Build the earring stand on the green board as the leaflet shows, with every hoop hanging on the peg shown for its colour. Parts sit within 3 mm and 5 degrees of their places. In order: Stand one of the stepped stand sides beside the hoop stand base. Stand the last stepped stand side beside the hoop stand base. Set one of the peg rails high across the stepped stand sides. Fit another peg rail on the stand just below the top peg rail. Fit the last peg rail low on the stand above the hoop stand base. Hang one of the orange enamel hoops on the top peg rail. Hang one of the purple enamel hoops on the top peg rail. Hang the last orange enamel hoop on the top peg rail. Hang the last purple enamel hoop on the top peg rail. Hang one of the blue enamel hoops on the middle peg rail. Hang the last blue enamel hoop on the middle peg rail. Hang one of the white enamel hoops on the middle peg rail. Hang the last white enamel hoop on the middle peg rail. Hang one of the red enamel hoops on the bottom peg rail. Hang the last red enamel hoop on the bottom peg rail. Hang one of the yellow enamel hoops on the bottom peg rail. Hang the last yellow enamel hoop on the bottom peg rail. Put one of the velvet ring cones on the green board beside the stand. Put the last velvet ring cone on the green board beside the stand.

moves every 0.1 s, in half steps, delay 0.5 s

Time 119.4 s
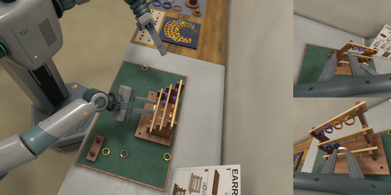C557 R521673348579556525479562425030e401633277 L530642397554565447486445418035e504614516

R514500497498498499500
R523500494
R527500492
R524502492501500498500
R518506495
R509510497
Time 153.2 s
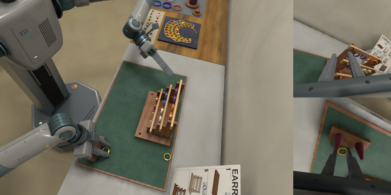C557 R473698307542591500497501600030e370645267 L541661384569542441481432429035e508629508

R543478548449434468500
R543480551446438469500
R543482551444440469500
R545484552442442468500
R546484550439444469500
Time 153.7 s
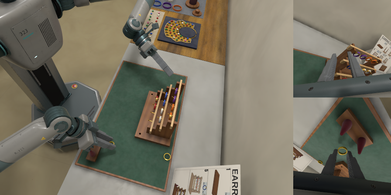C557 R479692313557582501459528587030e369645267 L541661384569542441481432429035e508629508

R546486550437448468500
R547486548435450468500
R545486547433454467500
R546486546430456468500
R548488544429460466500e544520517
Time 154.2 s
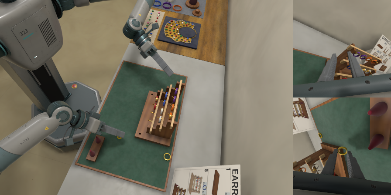C557 R488688323574568502439565545030e373646268 L541661384569542441481432429035e508629508

R550490541427464468500e547516517
R550492536429468469500
R548496530434472473500
R541498518448480477500
R536500507462486482500
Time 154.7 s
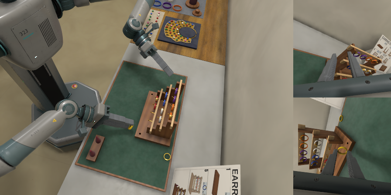C557 R499685334588548503453587483030e382651271 L541661384569542441481432429035e508629508

R524500500
R517500497489496495500
R508500498
hold
hold
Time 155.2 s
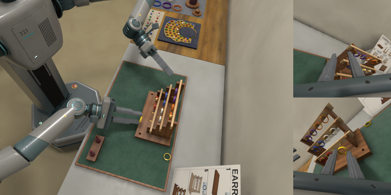C557 R508685340595532504477577440030e388653274 L541661384569542441481432429035e508629508

hold
R507498497502500501500
R515500496
R524500492502502501500
R527500492
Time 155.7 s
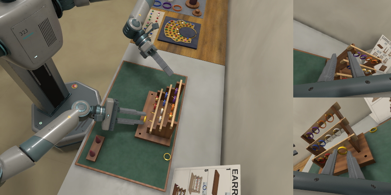C557 R512685340596528505482572432030e390654275 L541661384569542441481432429035e508629508

R524502492
R519506496
R511510498
R506510499
R500508500
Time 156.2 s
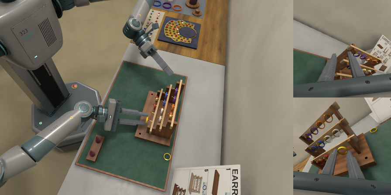C557 R515686339596528504482572433030e391654275 L541661384569542441481432429035e508629508

hold
R497500501
hold
hold
hold
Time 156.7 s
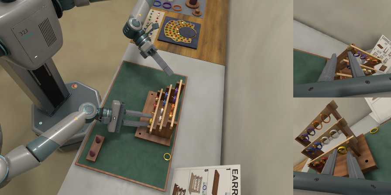C557 R518687338596529504481572433030e394655276 L541661384569542441481432429035e508629508

hold
R498498499
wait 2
R498498499500500500510
R498498499500500500505
hold
R497498501
R492496502
R480492501
R464488500
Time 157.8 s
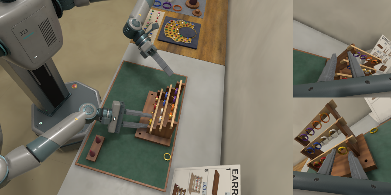C557 R518688338596529504481572433040e394655276 L541661384569542441481432429035e508629508

R446484498
R435480485504500501507
R428476464512502503500
R444476448529510507500e428470471
R474480439550518512500
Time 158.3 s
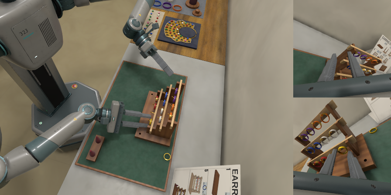C557 R517687338596529504481572433035e393655276 L541661384569542441481432429035e508629508

R505486438566524516500
R527494441574528519500
R537496445577532518500
R542498451577534518500
R546498454576538520500
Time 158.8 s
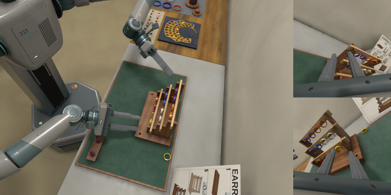C557 R504683330595532504476579444042e379651270 L540661384569542441481432429035e508629508

R547500455574540519500
R549502456574540519500
R550504459573542518500
R552504458571544516500e549498516
R552504463570546518500e554502520
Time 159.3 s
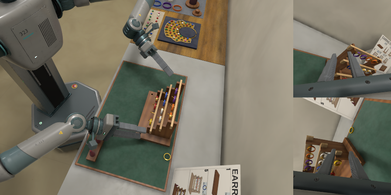C557 R511683320591542503459591492042e379649270 L541661384569542441481432429035e508629508

R552506463568548517500e559502523
R551508464567550519500
R551510467565552517500
R550510469565554517500
R547514474564554516500
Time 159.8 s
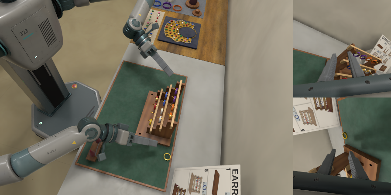C557 R522684311585553502453573550042e387649272 L541661384569542441481432429035e508629508

R543514479559552516500
R536516486549548514500
R526516493538538511500
R516512498526528508500
R506508502517518504500
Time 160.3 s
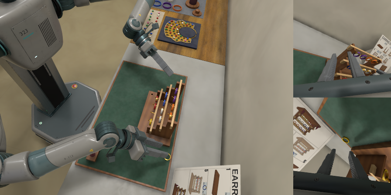C557 R533686304577564501472533590042e398650277 L541661384569542441481432429035e508629508

hold
hold
hold
hold
R497510501
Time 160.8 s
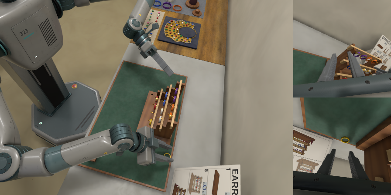C557 R539690302571570500498502600042e408652283 L541661384569542441481432429035e508629508

R499522502
R499534502
R499540502
R497540501
R496536502
R497526501
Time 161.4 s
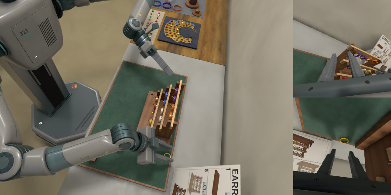C557 R539691302571571500500500600042e409653284 L541661384569542441481432429035e508629508

R499514502
hold
R499502502500500500460
R497500501500500500460
R497498501500500500460e504494501
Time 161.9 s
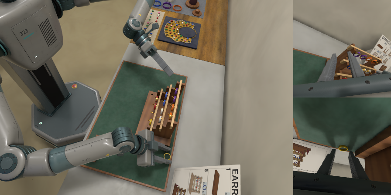C557 R539699302571571500500500600042e408658285 L541661384569542441481432429035e508629508

R497498501500500500490
R497496501500498500490
R498484499498498499490
R495472497496494499500
R483462496482480498500
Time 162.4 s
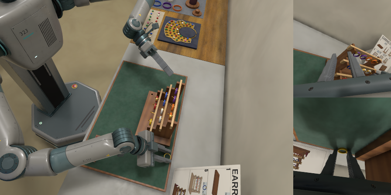C557 R540700302571571500500500600030e408658285 L541661384569542441481432429035e508629508

R466460497469464496500
R444462511456448494500
R428464529448440494500
R417470548445434492500
R411476561442434493500
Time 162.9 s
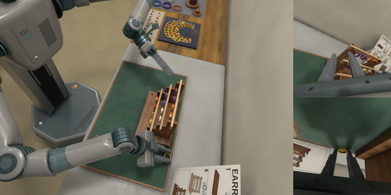C557 R539698302571570500498501600030e408656285 L541661384569542441481432429035e508629508

R410480570442434490500e435474468
R411480575440434489500
R413482579441434487500
R416484581441436487500
R421486582440436486500
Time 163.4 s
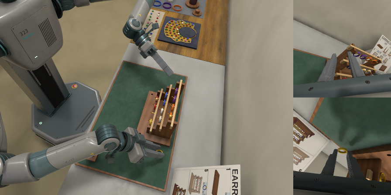C557 R525691307574567505460537584030e395651276 L541661384569542441481432430035e508629508

R426486585438438485500
R433486585438438485500 L499498502
R440488585437438482500
R451490583437438482500
R464492582437438479500
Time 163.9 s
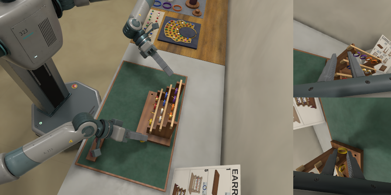C557 R509688320576564511438566542030e385647271 L541661384569542441481432429035e508629508

R485492579435440478500e532474507
R510494574435440478500
R547494558438446478500
R577498542446452480500
R589502521461466483500
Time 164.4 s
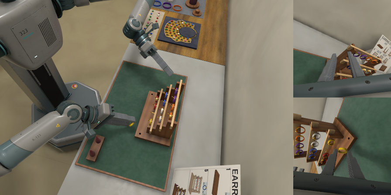C557 R496685339578560518445580475030e381642270 L541661384569542441481432429035e508629508

R584502508475478488500
R559500499
R536500497495496497500
hold
hold
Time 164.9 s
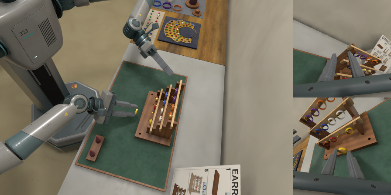C557 R503685350579556523472568432030e390638272 L541661384569542441481432429035e508629508

hold
hold
R507498497
R516498494
R526498491
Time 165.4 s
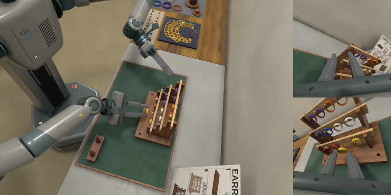C557 R514686350580555524480563425030e398636276 L541661384569542441481432429035e508629508

R528500490
R524504492
R519508493
R509510497
R504510498
R500506500
hold
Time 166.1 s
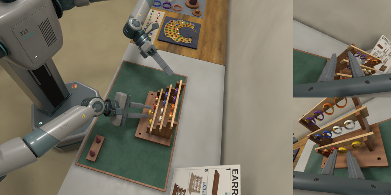C557 R517686349580555525480563425030e400635277 L541661384569542441481432429035e508629508

hold
hold
R497498501500498500510 L507486507
R497498501500498500505 L518472517
R487492498 L539446531
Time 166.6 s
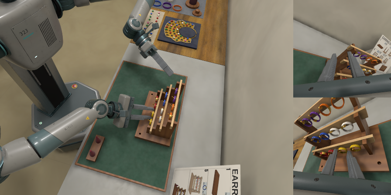C557 R520688348580555524480563425030e402636278 L541661384569542441481432429035e508629508

R475484495499500502500 L558422546e481458553
R460472488498504506500 L574402559e475446563
R446466480497508515500 L578394562e473446561
R424462463494516530500 L569406556e476458554
R399466449491524545500 L555424544e482468534
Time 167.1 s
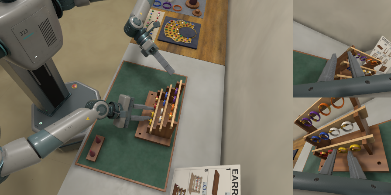C557 R520688348580555525480563425035e401636278 L542659385569542441481432429035e508628509

R376470433491532557500 L535452531
R362476426488538562500 L518470517
R353482421485540565500
R352488419483542565500e481410514
R353496418481542564500e489422517
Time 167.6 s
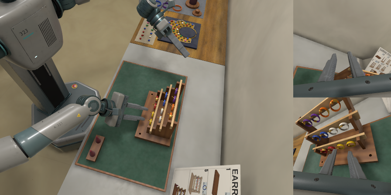C557 R510683344575563520470559425035e397629275 L557640396569542441481432430035e503619520

R359502422479542560500
R382508435481536550500
R408514450485530540500
R442516468489520527500
R468512483493512517500
